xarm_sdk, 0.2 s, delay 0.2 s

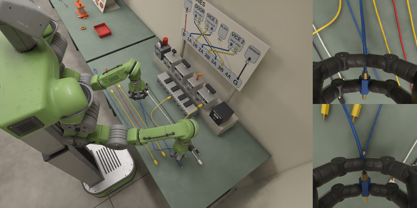R 403 -418 117, -5 -7 -100, 93 36 -7, 0, tips 19 -6 129, 18 3 129, -18 11 129, -18 -12 129. L 397 4 107, 5 -7 -100, -93 36 -7, 0, tips 18 6 129, 18 -3 129, -18 -12 129, -18 12 129. Base. Camera 132 -598 1049, 29 45 -84, 85 -52 2
right.set_servo_cartesian([403.1, -417.7, 116.5, -176.1, 2.8, 111.4])
right.set_gripper_position(0)
right.move_thumb(19.0, -5.9, 128.8)
right.move_index(18.4, 3.5, 129.0)
right.move_middle(-18.4, 11.5, 128.9)
right.move_ring(-18.4, -11.9, 128.8)
left.set_servo_cartesian([396.9, 3.6, 107.0, -176.0, -2.5, -111.1])
left.set_gripper_position(0)
left.move_thumb(18.4, 6.0, 128.9)
left.move_index(18.4, -3.5, 129.0)
left.move_middle(-18.4, -11.6, 129.1)
left.move_ring(-18.4, 11.6, 129.1)
base.move(0.0, 0.0, 0.0)

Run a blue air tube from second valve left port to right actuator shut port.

right.set_servo_cartesian([444.2, -348.7, 141.1, -172.7, 3.7, 129.4])
right.move_thumb(18.8, 10.3, 116.3)
right.move_index(18.4, -22.1, 107.4)
right.move_middle(-18.4, -14.4, 110.2)
right.move_ring(-18.4, 14.0, 110.1)
left.set_servo_cartesian([433.1, -9.3, 112.1, -171.9, -3.5, -128.8])
left.set_gripper_position(4)
left.move_thumb(18.4, -11.0, 115.9)
left.move_index(18.4, 22.5, 106.9)
left.move_middle(-18.4, 15.5, 109.0)
left.move_ring(-18.4, -15.4, 109.0)
